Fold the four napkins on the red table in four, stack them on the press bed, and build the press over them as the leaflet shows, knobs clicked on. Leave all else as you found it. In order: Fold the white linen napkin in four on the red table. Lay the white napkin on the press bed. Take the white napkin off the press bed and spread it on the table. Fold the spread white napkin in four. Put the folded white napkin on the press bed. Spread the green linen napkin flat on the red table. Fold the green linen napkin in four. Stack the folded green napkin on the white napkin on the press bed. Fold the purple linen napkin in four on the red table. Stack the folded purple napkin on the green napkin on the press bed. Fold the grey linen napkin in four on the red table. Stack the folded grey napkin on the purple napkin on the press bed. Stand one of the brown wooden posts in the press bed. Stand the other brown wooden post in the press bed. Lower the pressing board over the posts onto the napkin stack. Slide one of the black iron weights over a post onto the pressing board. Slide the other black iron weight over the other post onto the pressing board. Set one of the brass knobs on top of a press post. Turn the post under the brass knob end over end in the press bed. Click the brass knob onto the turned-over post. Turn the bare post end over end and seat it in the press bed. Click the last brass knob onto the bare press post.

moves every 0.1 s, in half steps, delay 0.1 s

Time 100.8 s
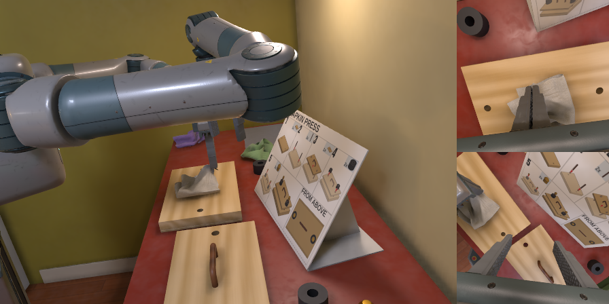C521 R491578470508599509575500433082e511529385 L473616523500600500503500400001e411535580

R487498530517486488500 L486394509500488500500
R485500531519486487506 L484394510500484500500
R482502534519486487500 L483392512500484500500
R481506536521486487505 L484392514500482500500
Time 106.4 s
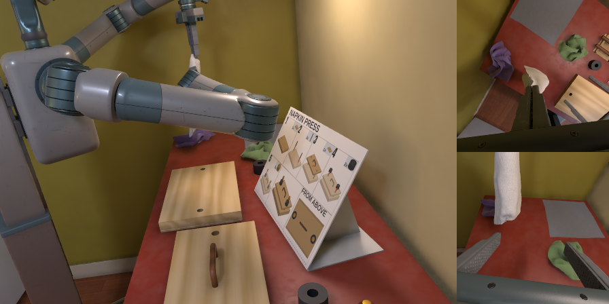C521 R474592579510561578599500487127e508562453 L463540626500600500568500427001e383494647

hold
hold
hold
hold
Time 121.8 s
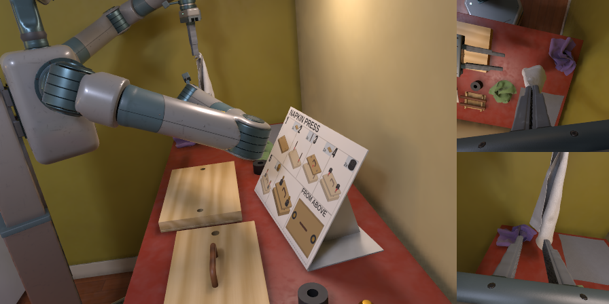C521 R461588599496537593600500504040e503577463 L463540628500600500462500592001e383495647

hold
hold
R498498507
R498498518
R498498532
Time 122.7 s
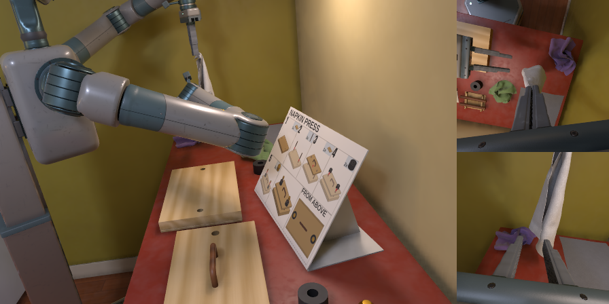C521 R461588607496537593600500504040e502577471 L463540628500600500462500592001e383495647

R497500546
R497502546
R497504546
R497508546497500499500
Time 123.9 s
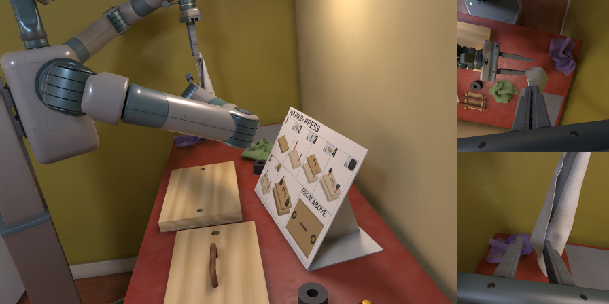C521 R459593626496538592600500504040e497578487 L463540628500600500462500592001e383495647

R499498498
hold
hold
hold
hold
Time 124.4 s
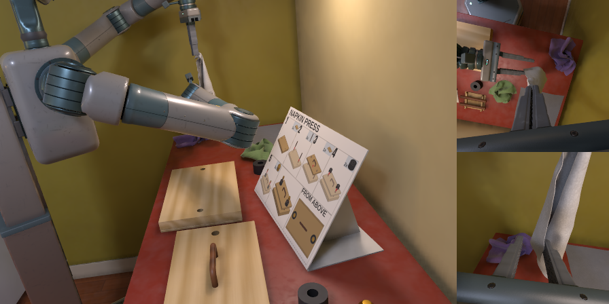C521 R459593626496538592600500504040e497578487 L463540628500600500462500592001e383495647

hold
hold
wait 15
R499498498500500500460
hold
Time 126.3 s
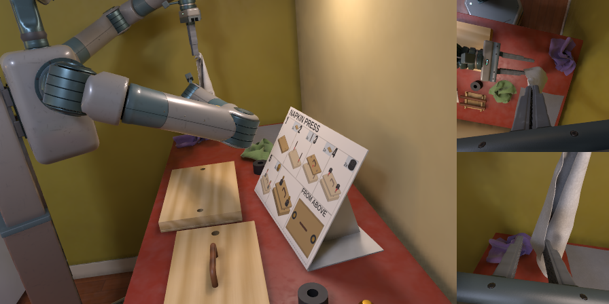C521 R459593626496538592600500504038e497578487 L463540628500600500462500592001e383495647

hold
hold
hold
hold
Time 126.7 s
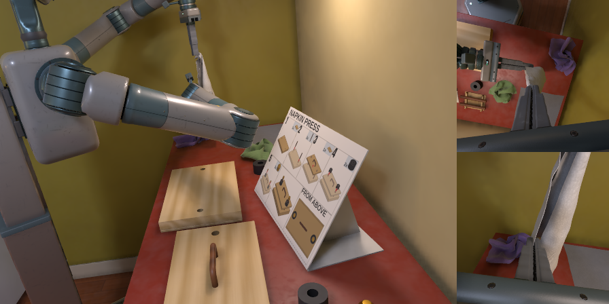C521 R460593626496538592600500504002e497578487 L463540628500600500462500592001e383495647

hold
hold
hold
hold
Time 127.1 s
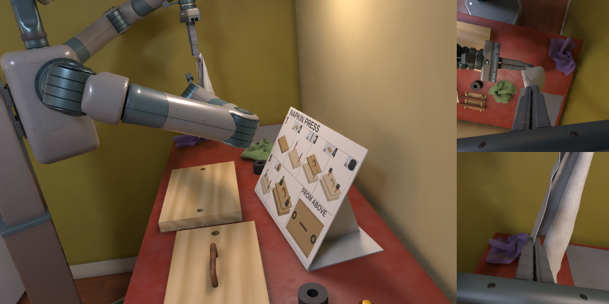C521 R460593626496538592600500504002e497578487 L463540628500600500462500592001e383495647

hold
hold
hold
hold
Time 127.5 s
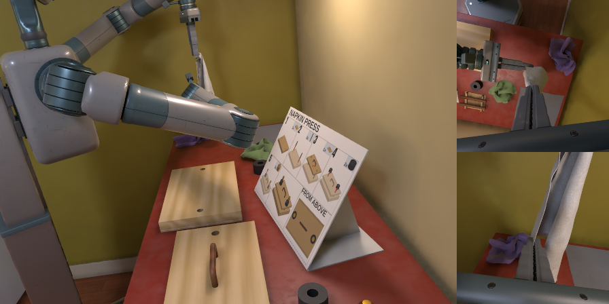C521 R460593626496538592600500504002e497578487 L463540628500600500462500592001e383495647

hold
hold
hold
hold
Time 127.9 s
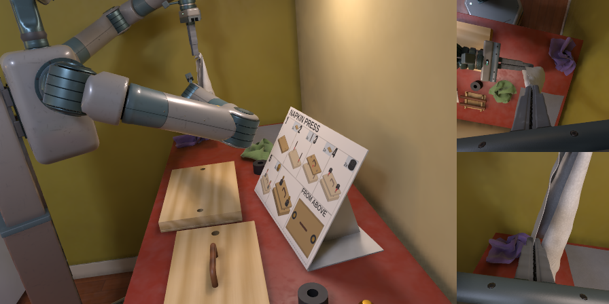C521 R460593626496538592600500504002e497578487 L463540628500600500462500592001e383495647

hold
hold
hold
hold
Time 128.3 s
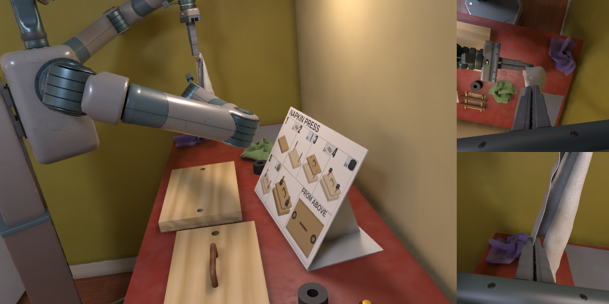C521 R460593626496538592600500504002e497578487 L463540628500600500462500592001e383495647

hold
hold
hold
hold
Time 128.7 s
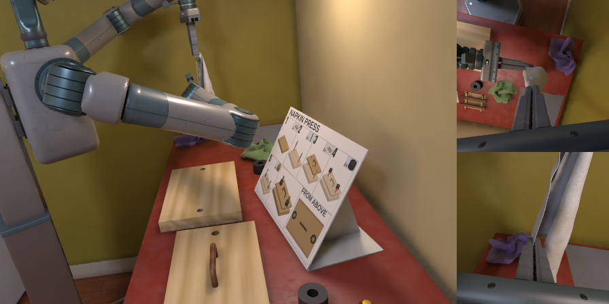C521 R460593626496538592600500504002e497578487 L463540628500600500462500592001e383495647

hold
hold
hold
hold
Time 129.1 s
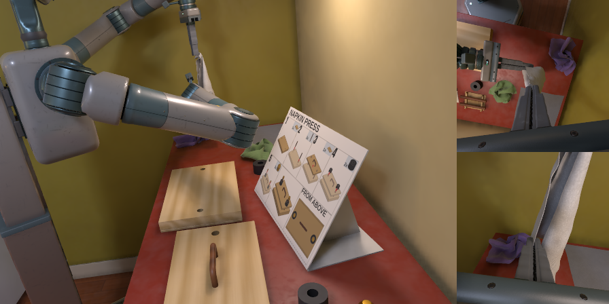C521 R460593626496538592600500504002e497578487 L463540628500600500462500592001e383495647

hold
hold
hold
hold
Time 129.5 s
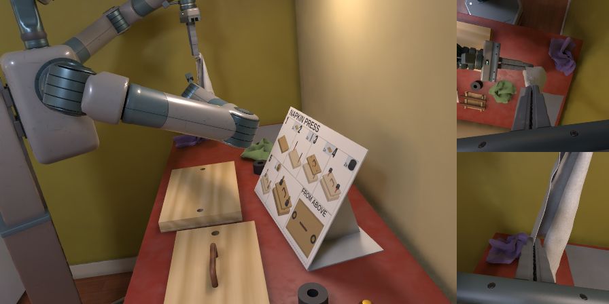C521 R460593626496538592600500504002e497578487 L463540628500600500462500592001e383495647

hold
hold
hold
hold
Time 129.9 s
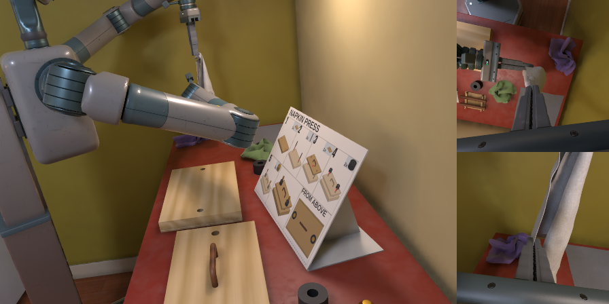C521 R460593626496538592600500504002e497578487 L463540628500600500462500592001e383495647

hold
hold
hold
R499496490497500499500 L500498500500492500500
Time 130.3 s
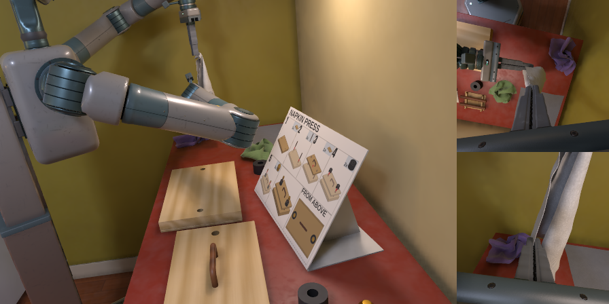C521 R460593626496538592600500504002e497578487 L463540628500600500462500592001e383495647

R499494484494500500500 L501500502500482500500
R499492473489500499500 L501502504500470500500e501496497
R499490466487500498500 L502504506500462500500
R500488464485500499500 L501506508502456499500
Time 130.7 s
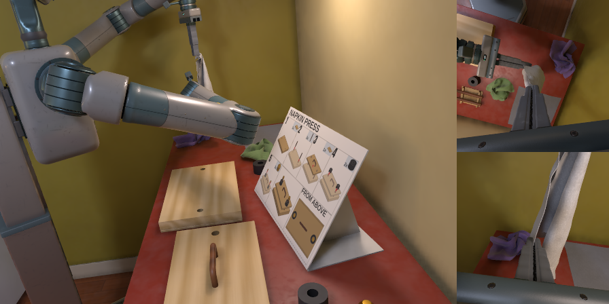C521 R460592623497542591600500504002e499574487 L463540629500600499449501586001e383495647

R500486462483500500500 L501508508502454499500
R502486461483500500500 L501508508502452499500
R500486462483498500500 L503508508500452500500
R500486462483498500500 L504508507500452500500
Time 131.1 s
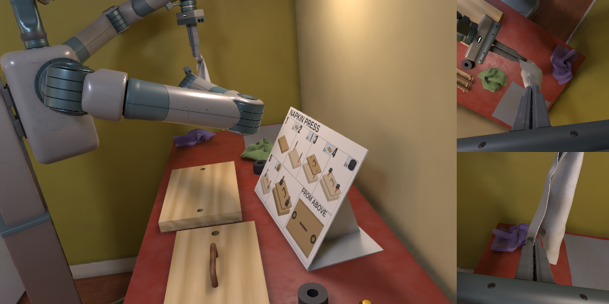C521 R460590617497551586600500504002e503566485 L464542631500600500428500569001e383495648

R500486464480500498500 L504508505500452500500e505498496
R502488463480500498500 L504510505500452500500e505496496
R502486463480500498500 L503510503500452500500
R504486463480500498500 L502510506500454500500
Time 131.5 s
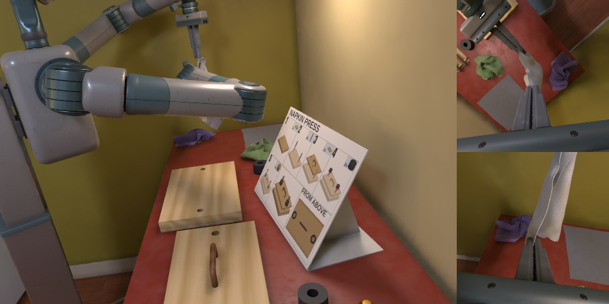C521 R460588611497559580600500504002e506558485 L465544632500600500412500547001e383494647

R506486462478500499500 L504510505502454499500
R508486463478500499500 L504512505502454499500
R511484464479500501500 L503514503500452500500
R511484464479500501500 L505514502500452500500
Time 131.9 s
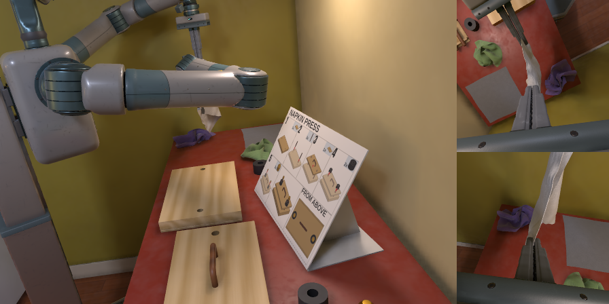C521 R462586606497569573600500504002e507549485 L466546633500600500402500522001e383495648

R510484467478500499500 L505514502500452500500e509500495
R510484467478500499500 L505514502500452500500
R510482469480500498500 L505512502500452500500
R510482469478500499500 L503512503500452500500
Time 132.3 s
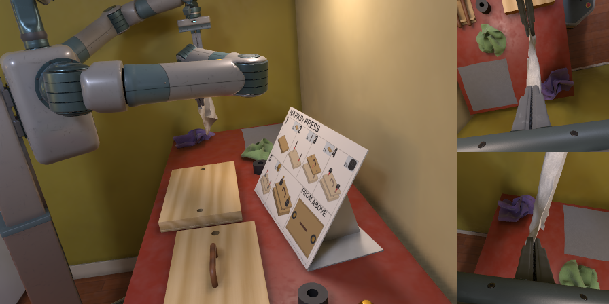C521 R464584601498577564600500504002e508540485 L467549634500600500400500494001e383495647

R511480471478500499500 L504514501502454499500
R511480471477500500500 L504516501502454499500
R511480471477498500500e498448511 L504516501500454500500e509502497
R511478471477500500500 L503516501500452500500e509500497
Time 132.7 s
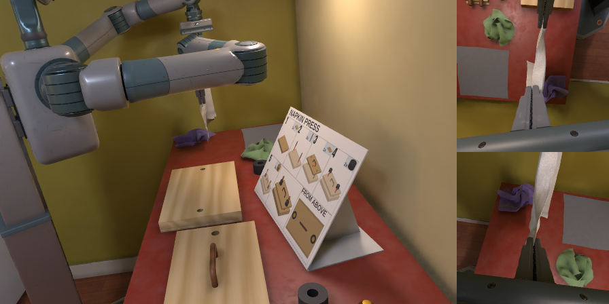C521 R466581596498584554600500504002e508532486 L468551635500600500405500468001e384495647

R511478471476500498500 L503514501500452500500e511502496
R512476473476500498500 L504514501500452500500e509504497
R512476475476500498500 L504516501500452500500e511504496
R512476479475500500500 L504516501500452500500
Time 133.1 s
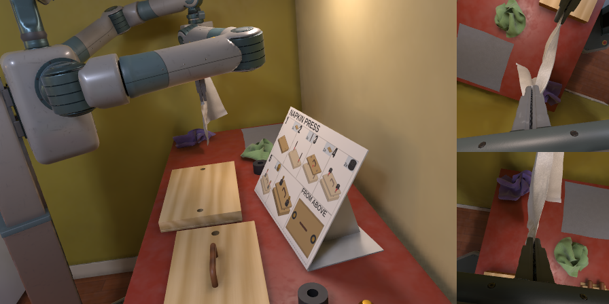C521 R468577592499591542600500504002e507524489 L468554636500600500418500443001e384495647

R510476480477500500500 L504516499500452500500
R509474484477500500500 L506516498500454500500
R509474484478500499500 L506516498500454500500
R510474486478500499500 L505516496500454500500
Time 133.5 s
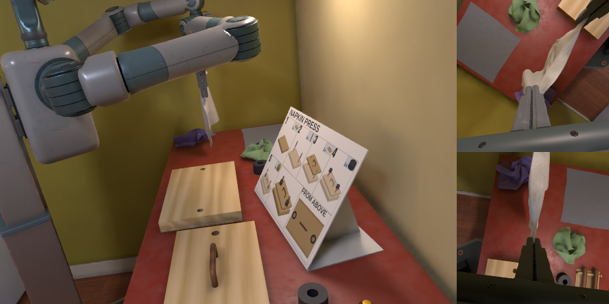C521 R470574589499596529600500504002e505518493 L469557636500600500436500423001e385495647

R508476487478500499500 L503516497500452500500
R509476489478500499500 L503514497502452499500e511500494
R509474489478500499500 L504514499502452499500e513500494
R509474489478500499500 L504514499500452500500e510496492
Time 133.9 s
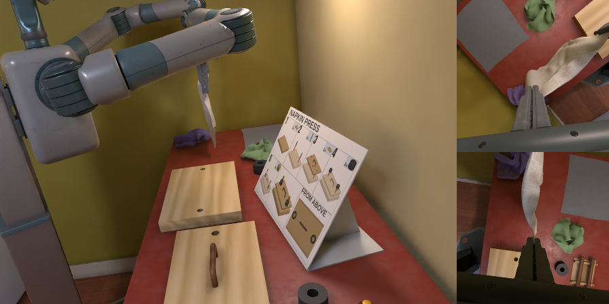C521 R472570588499599517600500504002e503513498 L470560636500600500459500409001e386496646

R507474489478500499500 L505514496500454500500e511502494
R507476489480500498500 L505514496500456500500
R506478492482500498500 L503512497500460500500
R504480492485500499500 L502510499500466500500
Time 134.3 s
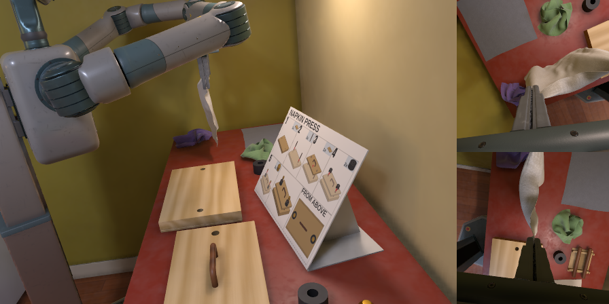C521 R473566586500600506600500504002e500509503 L471563636500600500483500401001e387495646

R502484493489500499500 L501508497500474500500
L501504497
R501494496497500499500
hold
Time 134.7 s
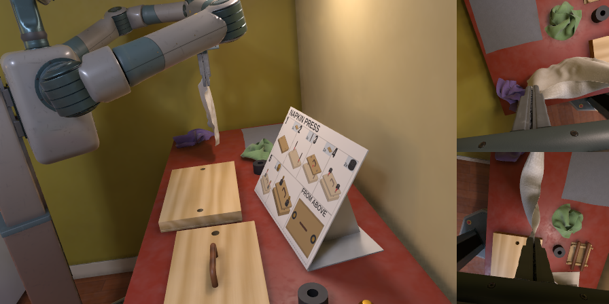C521 R474564586500600501600500504002e498508505 L472564636500600500495500400001e387496646

hold
hold
hold
hold
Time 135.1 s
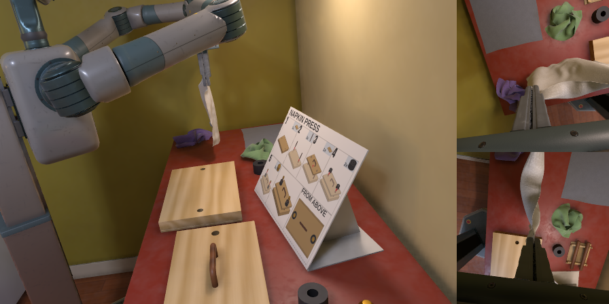C521 R474564586500600500600500504002e498507505 L472564636500600500495500400001e387496646

hold
hold
hold
L499498496500498500500
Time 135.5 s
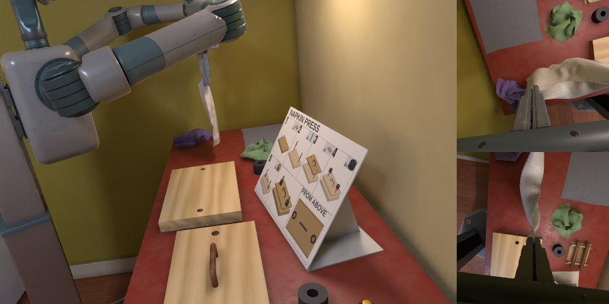C521 R474564586500600500600500504002e498507505 L472564636500600500495500400001e387496646

hold
hold
hold
hold
hold
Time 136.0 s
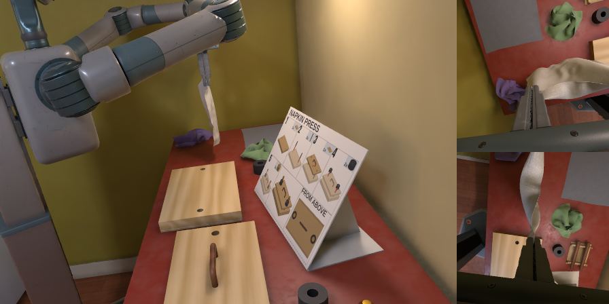C521 R474564586500600500600500504002e498507505 L472564636500600500495500400001e387496646

hold
hold
R500498494
R499498490
R499498485
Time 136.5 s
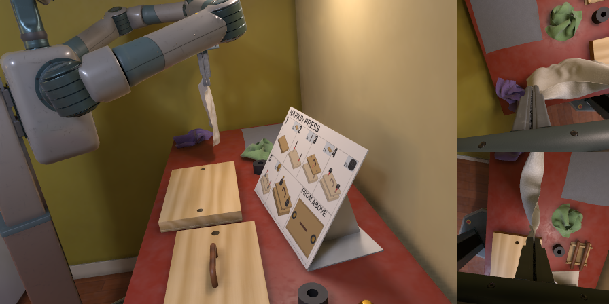C521 R474564586500600500600500504002e498507505 L472564636500600500495500400001e387496646

R500498483
R500498481
R500498481
R500498481498500501500
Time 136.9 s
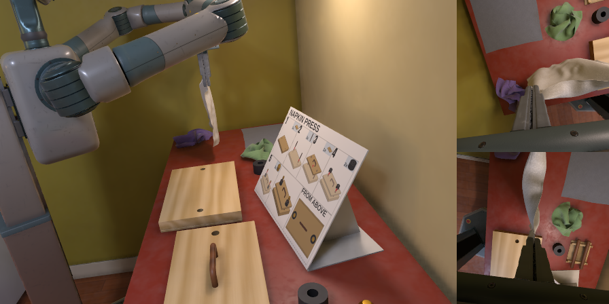C521 R474564584500600500600500504002e499507503 L472564636500600500495500400001e387496646

R500498483
R499498485
R500498487
hold
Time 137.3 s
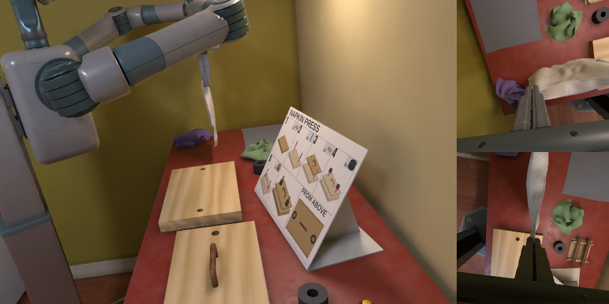C521 R474564581500600500600500504002e500507501 L472564636500600500495500400001e387496646

hold
hold
hold
hold
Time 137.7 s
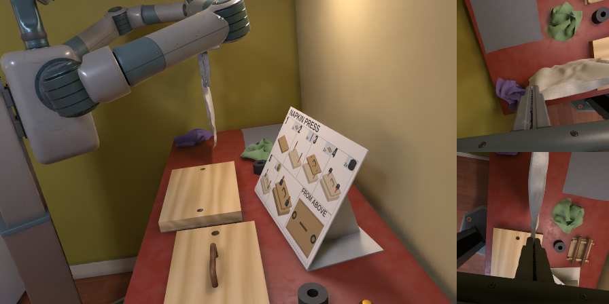C521 R474564581500600500600500504002e500507501 L472564636500600500495500400001e387496646

hold
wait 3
R501500497 L503498497500506500500
R507502496 L507500496500514500500
R513504495 L513502495500524500500
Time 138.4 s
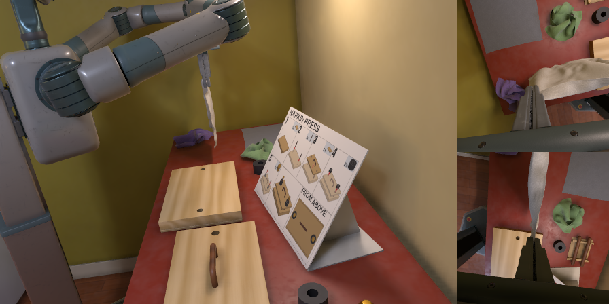C521 R474564581500600500600500504002e500508501 L472564636500600500494500400001e387496646

R519504493 L517504494502530499500
R520504495 L521504495502534499500
R521504495 L521504495501534497500e526510489
R521504495 L521504495499536498500e526510489
